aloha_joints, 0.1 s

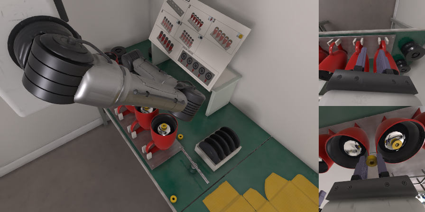R joints 51 13 -96 104 50 -87 95, 325 33 1002, 0 -1 -100, -1 -100 1, 26. L joints 48 76 -115 136 27 -59 69, 170 331 999, 0 0 -100, 23 97 0, 28. Torso joints 593. Base. Camera 22 -568 1691, 37 51 -78, 81 -59 0
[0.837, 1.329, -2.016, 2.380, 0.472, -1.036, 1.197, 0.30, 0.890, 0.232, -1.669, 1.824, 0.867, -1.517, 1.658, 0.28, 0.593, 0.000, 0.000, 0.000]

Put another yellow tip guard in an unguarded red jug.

[0.837, 1.329, -2.016, 2.381, 0.471, -1.037, 1.198, 0.30, 0.875, 0.099, -1.665, 1.673, 0.863, -1.504, 1.644, 0.00, 0.592, 0.000, 0.000, 0.000]
